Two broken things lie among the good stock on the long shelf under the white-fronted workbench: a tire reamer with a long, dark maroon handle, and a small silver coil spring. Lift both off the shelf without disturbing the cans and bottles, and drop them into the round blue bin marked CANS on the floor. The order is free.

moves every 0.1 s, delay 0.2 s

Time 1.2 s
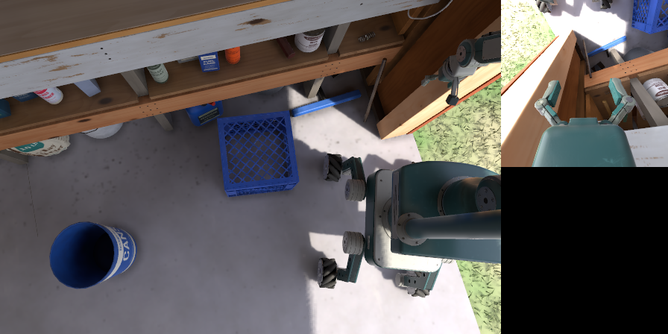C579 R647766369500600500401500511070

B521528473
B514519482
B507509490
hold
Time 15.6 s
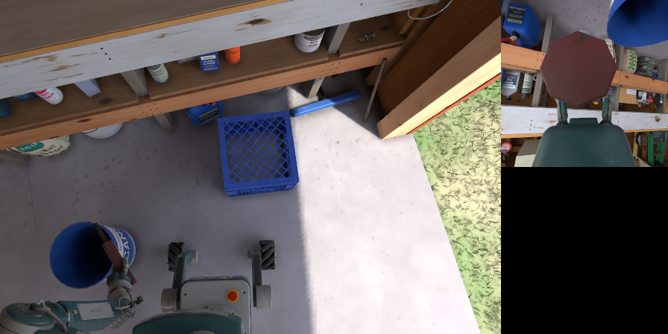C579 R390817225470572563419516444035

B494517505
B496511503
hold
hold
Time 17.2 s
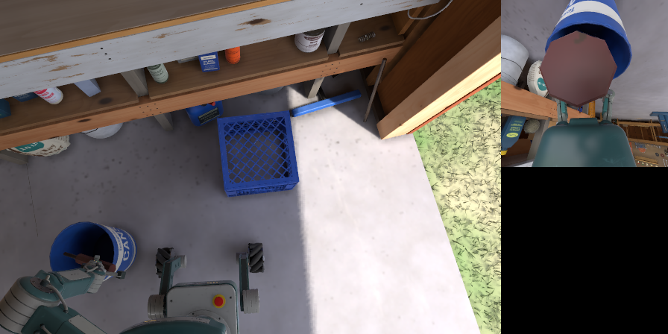C579 R361844226469594514488511401035

R489523508505474486500
R488522509507474487500
R487521509509474488500
R485520510512475488500
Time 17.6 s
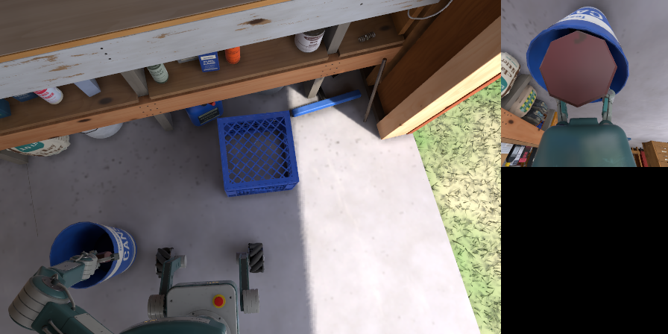C579 R356856229486599509531513406035

R483520509514475489500
R481520506515475491500
R480520503515475493500
R480519500514476496500
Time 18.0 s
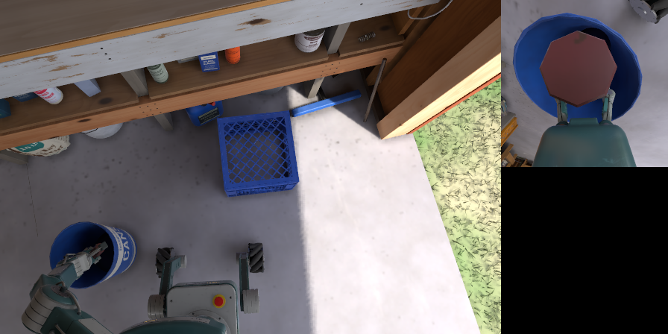C579 R349866234498597524567519428035

R482516497512479498500
R489509497507487499500
hold
hold
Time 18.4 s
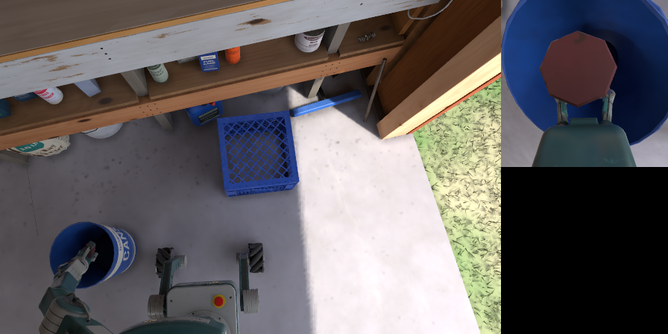C579 R341875234495591541588524459035

R500497499
hold
hold
hold
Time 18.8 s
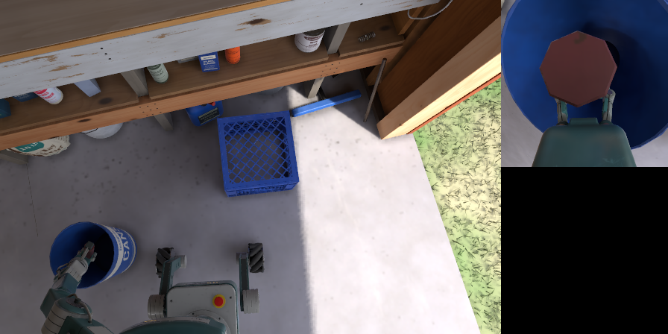C579 R340875234494591542588524460035

hold
hold
R500498499
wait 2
R501497499
hold
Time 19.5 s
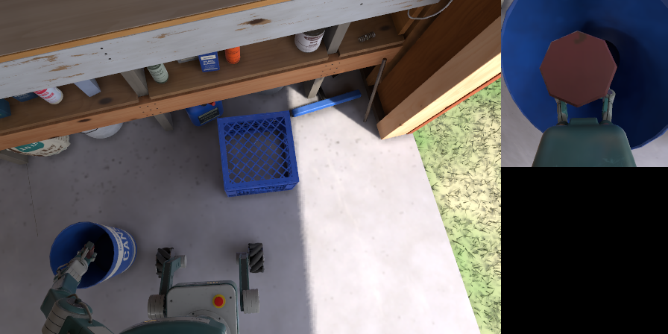C579 R340875234494591541588524460035

R500498500500500500535
hold
hold
hold
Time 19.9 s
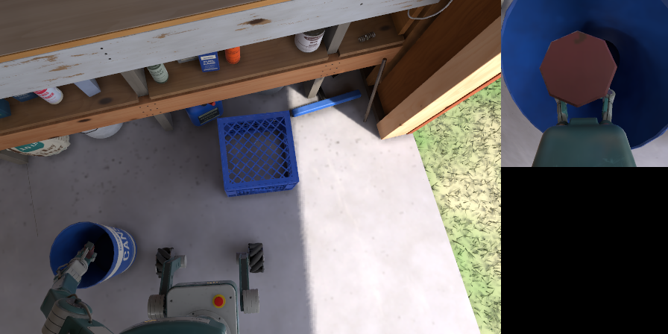C579 R340875234494591541588524460035

hold
R501498499
R503492499502497498500
R507481500504492494500
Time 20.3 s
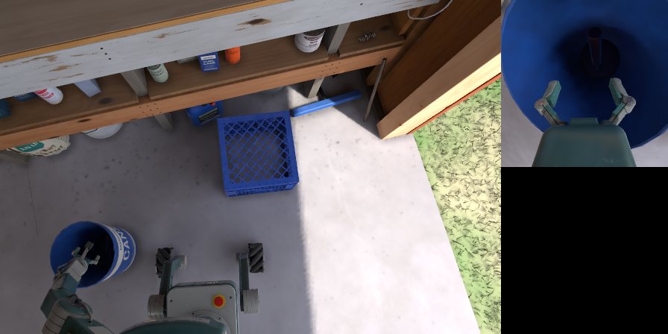C579 R340875234494591541588524460070

R511470501507488490500
R514463500509484487500
R514461500509483487500
R512466500508486489500
